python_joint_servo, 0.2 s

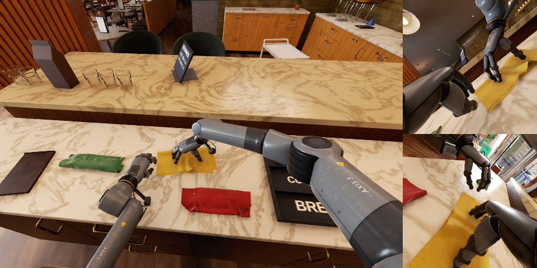R joints 70 17 -82 62 109 -46 -54, 564 114 15, 0 1 -100, -12 99 1, 96, tips 17 -12 122, 29 105 124, 6 109 124, -18 105 121. L joints -27 17 -13 116 -12 -16 24, 495 260 45, 57 -4 -82, -82 7 -57, 16, tips 17 -31 123, 25 -63 125, 6 -63 124, -14 -63 121. Torso joints 807. Base. Head 6 46. Camera 130 8 643, 69 7 -72, 10 -100 0
right.servo_j([1.228, 0.301, -1.427, 1.081, 1.901, -0.801, -0.948])
right.gripper.move(0.096)
right.move_thumb(0.017, -0.012, 0.122)
right.move_index(0.029, 0.105, 0.124)
right.move_middle(0.006, 0.109, 0.124)
right.move_ring(-0.018, 0.105, 0.121)
left.servo_j([-0.469, 0.304, -0.227, 2.025, -0.213, -0.274, 0.422])
left.gripper.move(0.016)
left.move_thumb(0.017, -0.031, 0.123)
left.move_index(0.025, -0.063, 0.125)
left.move_middle(0.006, -0.063, 0.124)
left.move_ring(-0.014, -0.063, 0.121)
torso.move(0.807)
base.move(0.000, 0.000, 0.000)
head.move(0.098, 0.799)

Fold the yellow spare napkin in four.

right.servo_j([1.230, 0.298, -1.429, 1.076, 1.900, -0.804, -0.947])
right.move_index(0.029, 0.104, 0.124)
right.move_middle(0.006, 0.104, 0.125)
left.servo_j([-0.465, 0.307, -0.229, 2.025, -0.210, -0.282, 0.424])
left.gripper.move(0.012)
left.move_thumb(0.017, -0.033, 0.123)
left.move_index(0.025, -0.060, 0.125)
left.move_middle(0.006, -0.059, 0.124)
left.move_ring(-0.014, -0.060, 0.121)
